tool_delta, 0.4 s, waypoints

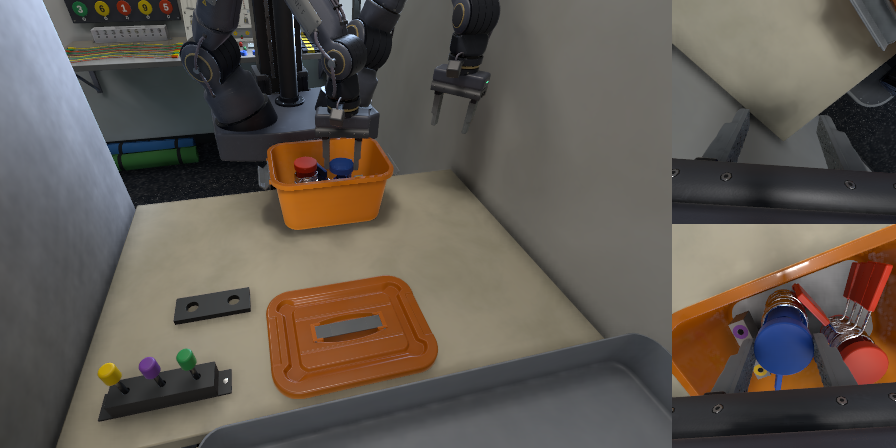R 17 407 701, 0 100 0, -100 0 6, 54. L 273 350 793, -1 100 0, -82 0 58, 65. Base. Camera 557, 1 64 77, 100 -1 0

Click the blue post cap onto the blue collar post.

R501500503500500500491 L500500500 B500500500
